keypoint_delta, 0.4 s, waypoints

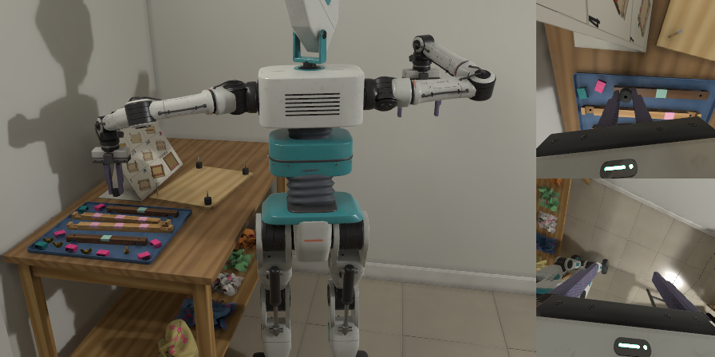R 555 546 1974, 0 100 0, 100 0 0, 128. L -590 777 1836, -1 100 0, 100 1 -2, 27. Base. Camera 1623, -1 38 93, 100 3 0

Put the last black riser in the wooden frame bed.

R500500500 L589465584473500510530501491 B500500500
